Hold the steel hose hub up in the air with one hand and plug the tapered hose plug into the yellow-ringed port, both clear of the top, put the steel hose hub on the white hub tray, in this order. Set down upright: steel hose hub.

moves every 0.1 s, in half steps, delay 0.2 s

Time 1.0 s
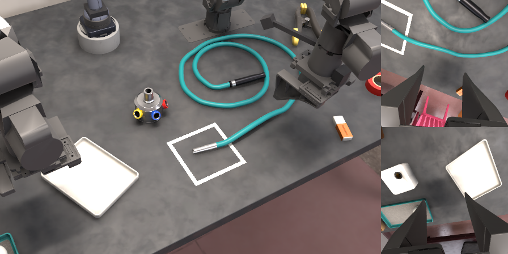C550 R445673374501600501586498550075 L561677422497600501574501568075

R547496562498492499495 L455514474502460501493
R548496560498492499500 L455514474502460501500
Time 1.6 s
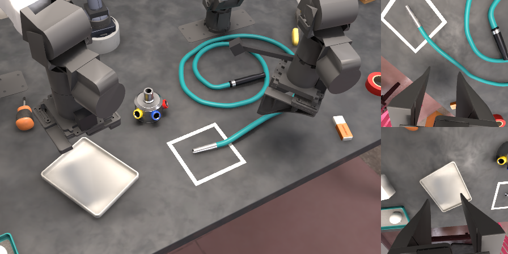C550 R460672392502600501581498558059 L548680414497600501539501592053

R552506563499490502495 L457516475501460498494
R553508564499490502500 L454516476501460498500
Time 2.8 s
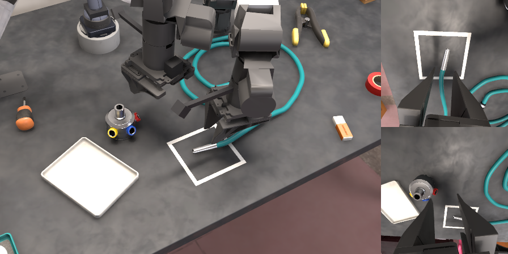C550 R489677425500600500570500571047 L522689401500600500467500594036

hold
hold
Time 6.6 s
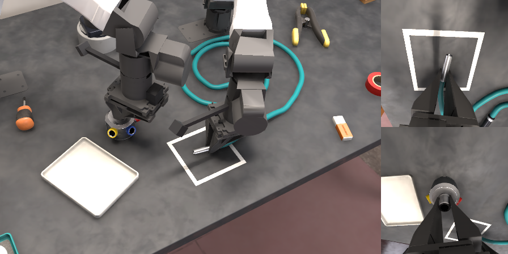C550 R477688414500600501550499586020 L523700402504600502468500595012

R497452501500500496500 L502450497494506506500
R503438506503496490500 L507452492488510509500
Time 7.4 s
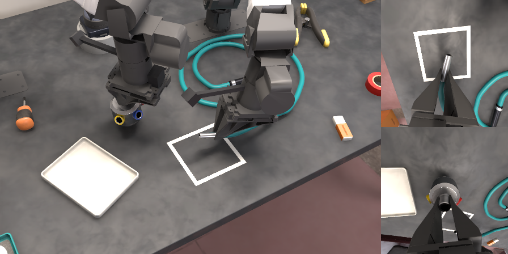C550 R480679417512599510540486590020 L526690402490599489483509598012

R528462528520478465500 L505482507477522516500
R530460529521478464500 L502484508477524516500
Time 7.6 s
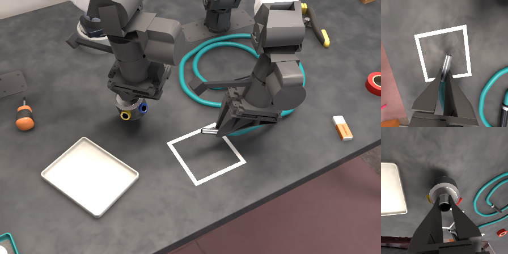C550 R482678419520596517531477592020 L526689403483597484490514598012

R528458528521476464500 L501484510478524515500
R530458529524476463500 L498486511477524516500
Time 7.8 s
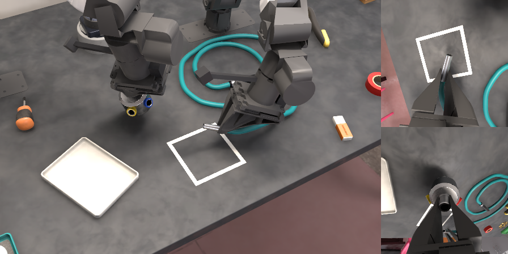C550 R483677420524594523524471593020 L527688404478595480494519598012

R531458530524476463500 L497486512477524516500
R533456531525476461500 L495486513475526515500
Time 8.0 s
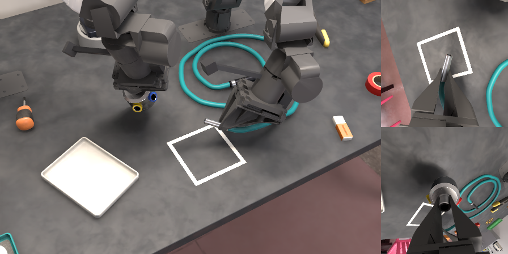C550 R485676423531589533512462592020 L527687405469592475503527596012

R535454532527476462500 L494486515475526515500
R536454533528476463500 L491486516472526516500
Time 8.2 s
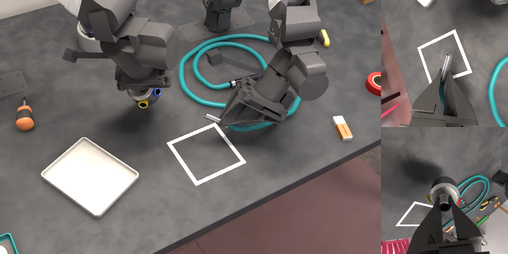C550 R487676425535584541501456590020 L527686407462588471509534594012

R536454533529476462500 L489488515472528516500
R537452531530476460500 L485492517472528516500
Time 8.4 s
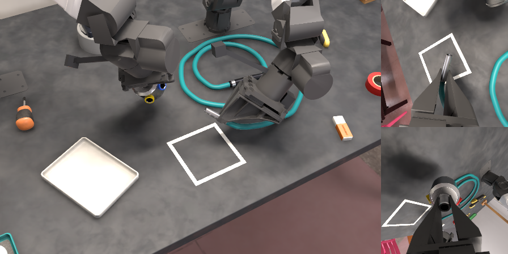C550 R489675427539578549491451586020 L526686408455583468514542590012

R536448533530476460500 L484494519474528517500
R534448534531476463500 L482496522475528515500
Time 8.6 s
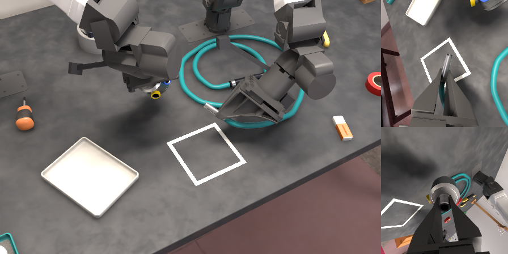C550 R491674429541571557480446582020 L525685410447578466520550584012

R530448536533476464500 L482494522473530514500
R531446534535476465500 L480496526475530515500
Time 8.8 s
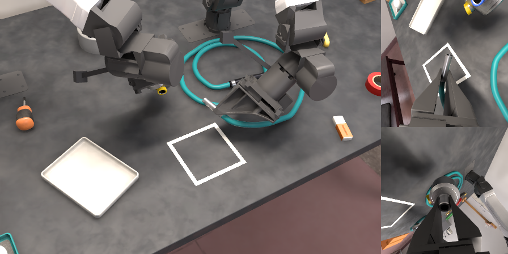C550 R493674430541564565469443576020 L523685412440572465525558577012

R532444533536476466500 L480498530477530516500
R534444529536480466500 L477498531477528516500
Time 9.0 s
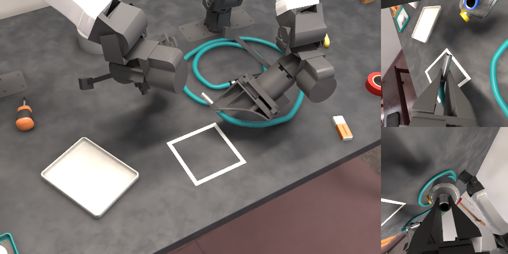C550 R495674432540557572459441570020 L522684415434566465529566569012

R530444529536482466500 L477496528476528514500
R524444526532486473500 L481496521480522511500
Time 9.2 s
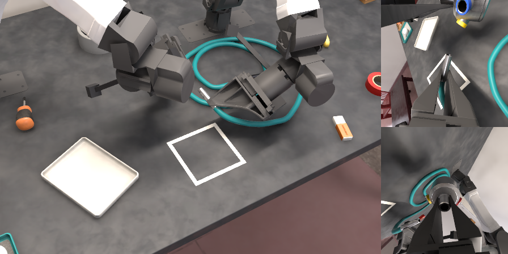C550 R497673434538549579450440562020 L520684418427560468532572561012

R520444521529492478500 L487498514486516508500
L492500507
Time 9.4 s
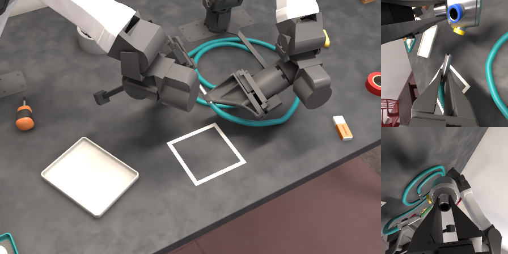C550 R499673435536542584442440555020 L518684420422555470534578553012

hold
R511442518 L496496500
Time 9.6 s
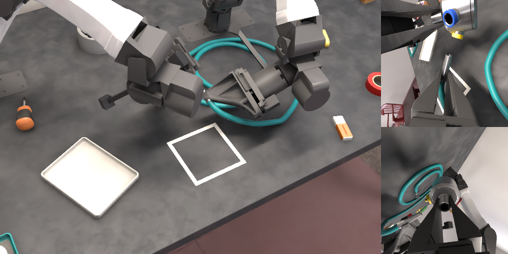C550 R500673436535538586438441552020 L517684422420552472535580549012

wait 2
L494496499496502502500
L490498497493502500500
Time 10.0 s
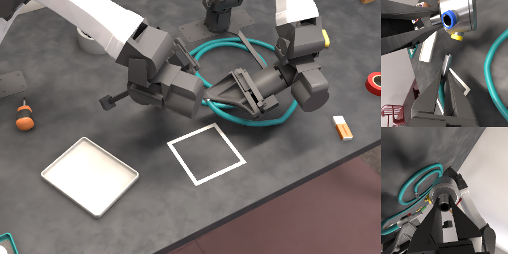C550 R500673436535538586438441552020 L517684422420552472535580548012

L485502498493502500500
L480504502493504500500
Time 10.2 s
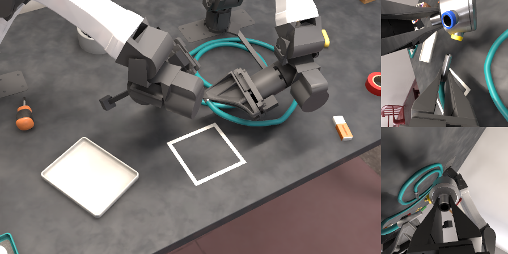C550 R500673436535538586438441552020 L516685422419552472535580548012

L477504503493504500500
L477502503493504500500
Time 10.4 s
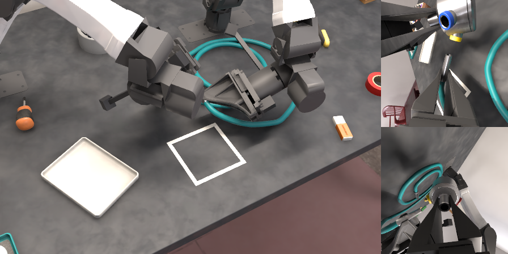C550 R500673436535538586438441552020 L515686422420552472536581546012

L481500505494502499500
L485498505
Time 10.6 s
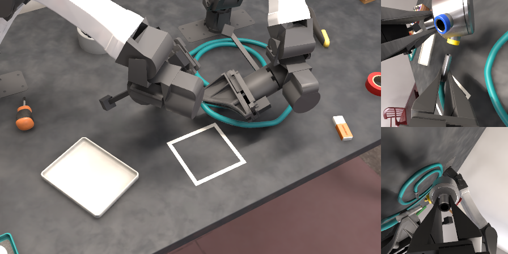C550 R500673436535538586438441552020 L513687422419552472537581545012

L490496506
hold
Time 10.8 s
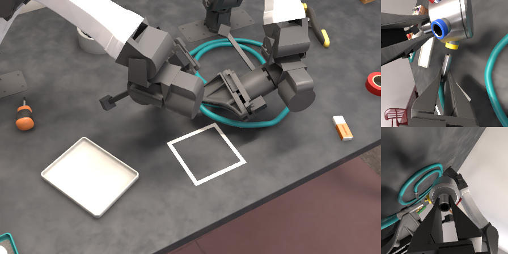C550 R500673436535538586438441552020 L511687423420553472538582544012

hold
hold
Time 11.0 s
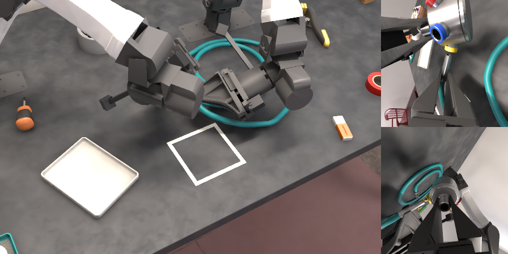C550 R500673436535538586438441552020 L510687424420553472538582544012

L500492500495502501500
L499488502495504501500
L495490504
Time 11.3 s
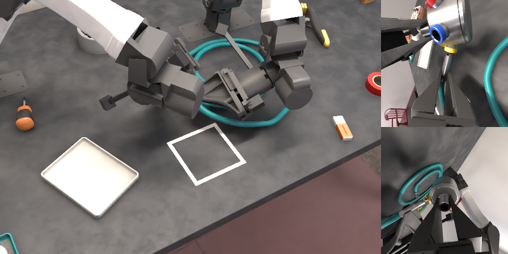C550 R500673436535538586438441552020 L511687424420552471538582544012

L494492506
L492492507
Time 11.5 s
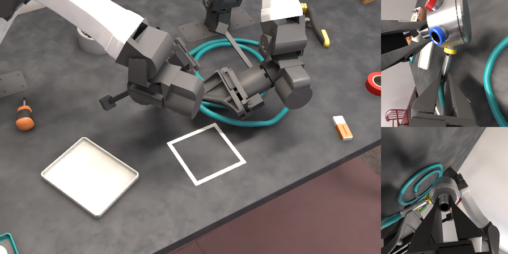C550 R500673436535538586438441552020 L510687424419552472538582543012

L489492510
L490492513
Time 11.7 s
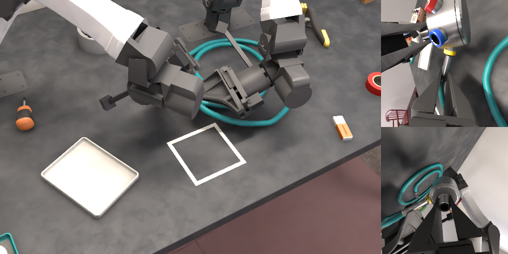C550 R500673436535538586438441552020 L510686425419552472538582543012

L487490518
L487490518
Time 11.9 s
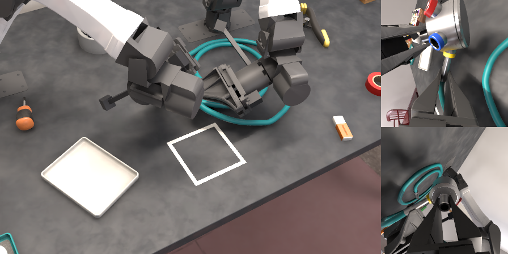C550 R500673436535538586438441552020 L509686426420552471539582542012

L488490516
L491492511497500501500
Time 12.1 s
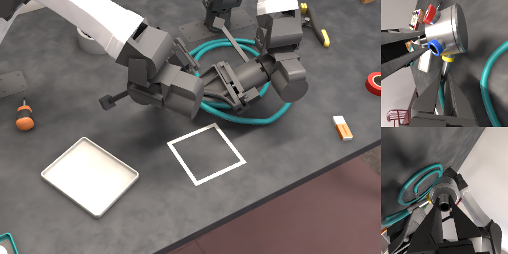C550 R500673436535538586438441552020 L508685428419552472539582542012

L492494509
hold
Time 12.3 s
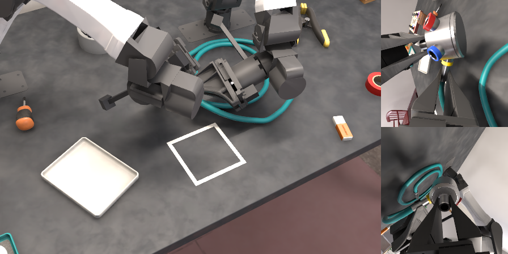C550 R500673436535538586438441552020 L508685429420552472538582542012

hold
hold
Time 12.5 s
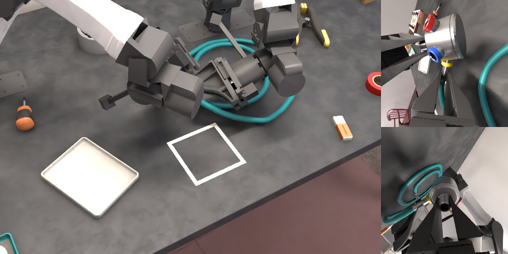C550 R500673436535538586438440552020 L508685429420552471538582542012

R531462479503504474500 L474482536514506515500
R552478442485506459500 L458470564529510526500
R571490407467510449500 L442456587542512539500
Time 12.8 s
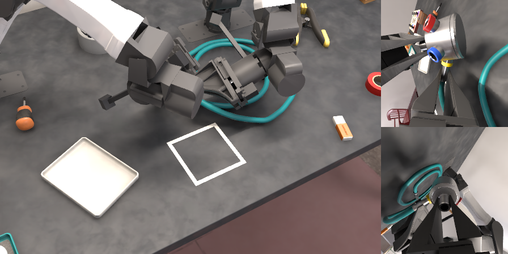C550 R500673436535538586439440552020 L508685429420552471538582542012

R591500368449514436500 L429442609557514549500
R613508323432520423500 L418424624569512564500
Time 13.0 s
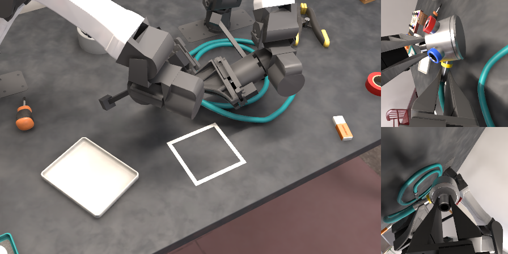C550 R501674435535539585438442552020 L507685430419552472537582543012

R630510286416522414500 L411412636580512577500
R635510277413524412500 L414412635577510582500
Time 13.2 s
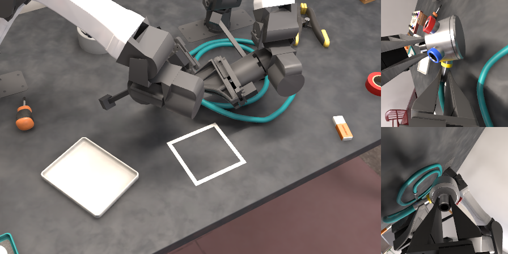C550 R501674435535540585438442553020 L507684430419551472537582544012

L417410626570510583500
L419412622566512581500
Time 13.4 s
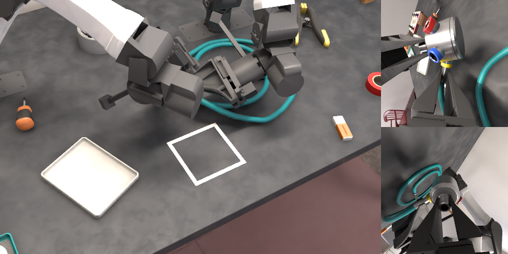C550 R501674434536540584438443553020 L506684432417549473534582546012

R632512285416522414500 L424416618563514578500
R621510309425520422500 L430426608555514569500
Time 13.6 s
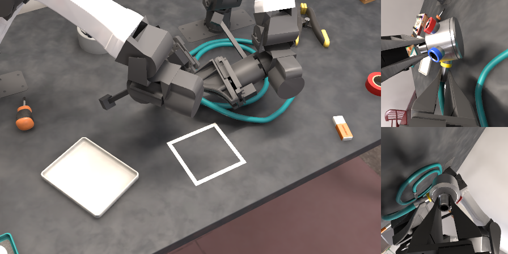C550 R501674434536540584437444554020 L506684431415544471529585545012

R605508339438516431500 L439440592547514555500
R582500388458512445500 L454456571532512540500
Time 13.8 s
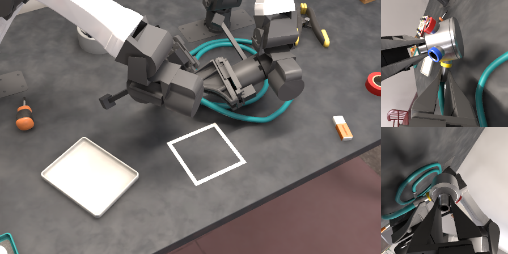C550 R501674434536539585437443553020 L505684432414540470525586544012

R555488437479508457500 L468472546518508524500
R528470479499504474500 L487488518504504509500
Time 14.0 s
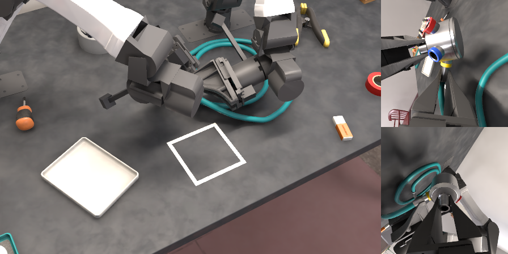C550 R501673435536539585437442552020 L505684431414540469524587543012

R504450516518502489500 L505498491492498498500
R491436539528500500500 L516502477487496490500
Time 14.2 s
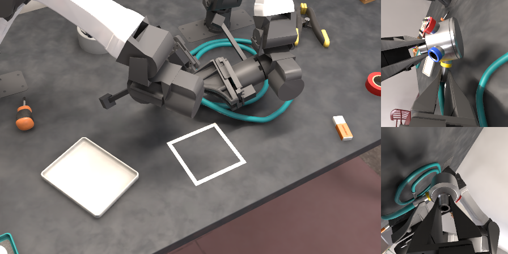C550 R501673435535538586437442551020 L506685431414540468526587541012

R483426553535498507500 L522504466483494485500
R481424552537498508500 L519504467484494488500
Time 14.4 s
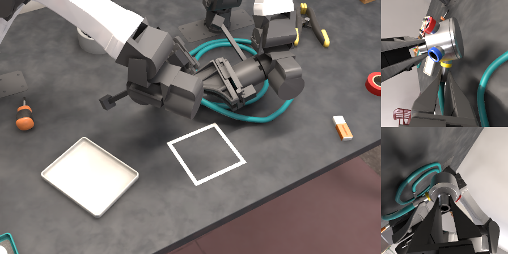C550 R500673435535537586437441551020 L507685430415541467527588539012

R482422550
hold
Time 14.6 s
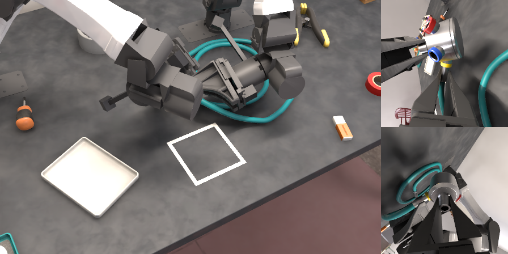C550 R500673436535536586437441550020 L507686430416542466529588538012

hold
R495432532527502502500 L507496483493496496500
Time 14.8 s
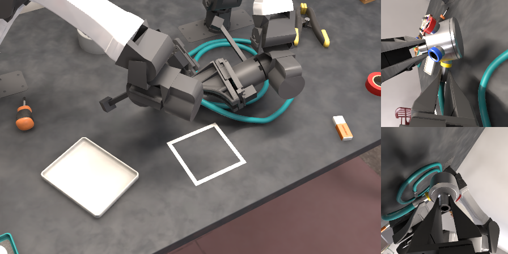C550 R500673436534536587437441550020 L507686430416542466528588538012

R504442516519504495500 L498492496499500502528
R505444515518502492500 L497494498499500502500
R504444516519502491500 L499496497500500500500
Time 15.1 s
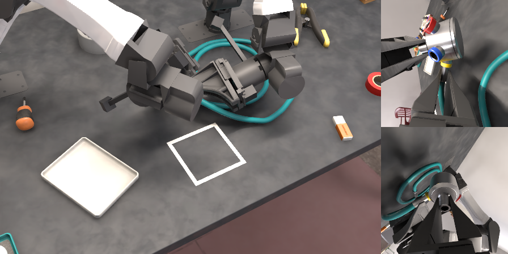C550 R500673436534537586437441550020 L507686430416541466528588538015

R505440519
L504498500499500497500
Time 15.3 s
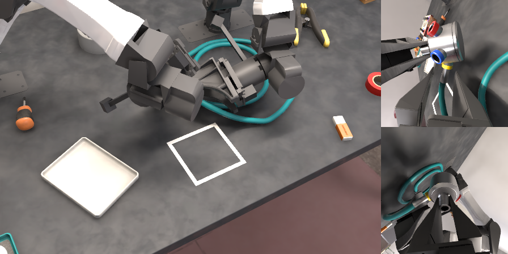C550 R500674435534538586437442551020 L507685430415541466527588539040

L514492504
L525484508
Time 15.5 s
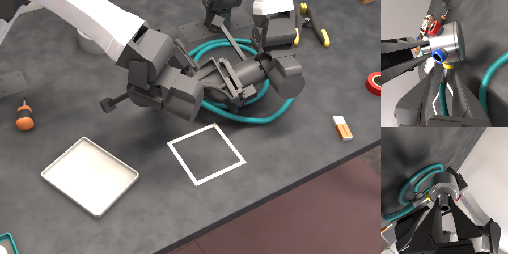C550 R500674435535538586437441551020 L507685430415541466527588539040

R504438516519502491500 L543476514
R503438511515502490500 L558470524
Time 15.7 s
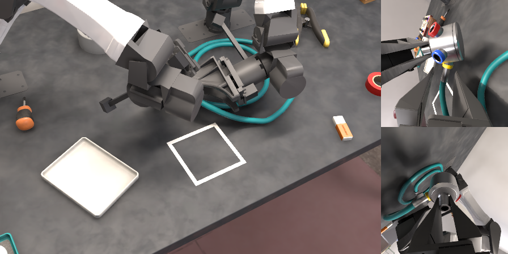C550 R500674435535538586437441551020 L508684431415542467528588539040

R496440502505500487500 L568466535
R487444490496498484500 L569466540
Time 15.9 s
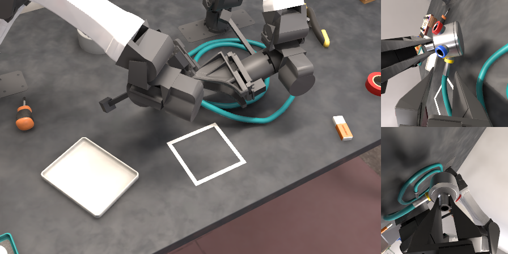C550 R500674435535538586437441551020 L513682432416542467528588539040

R478446478488494481500 L556474535
R473448470483492481500 L539482525
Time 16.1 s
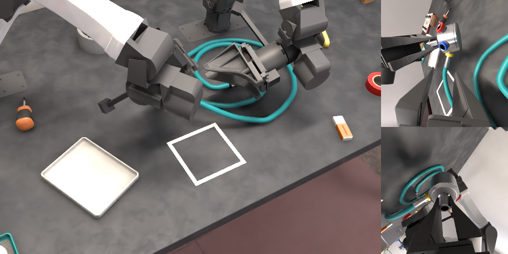C550 R499674433534542584436445553020 L520678436415542466528588539040

R469450466481492482500 L521492512
R466454466478492482500 L510498503
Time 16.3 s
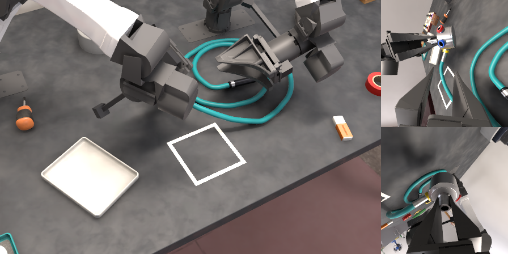C550 R496674429531550581432452556020 L525676439415541466528588538040

R467456465477492484500
R467460465476490486500
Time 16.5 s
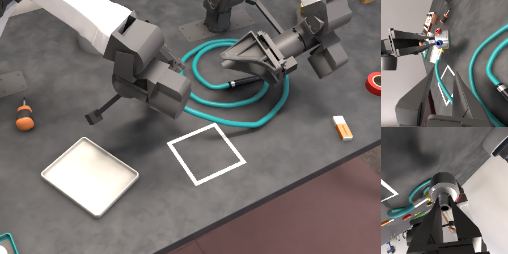C550 R492675424529558576428461558020 L526675440415541466528588538040

R465464461476488486500
R464470458475486488500
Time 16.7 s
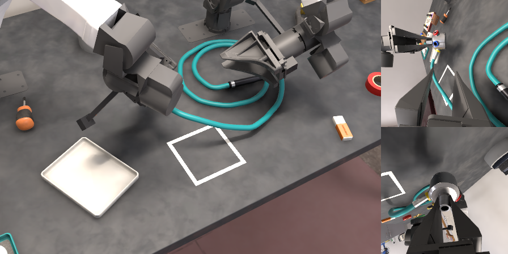C550 R488675419527566570425469558020 L526675440415541466528588538040

R463472456474486489500
R464476454472486488500
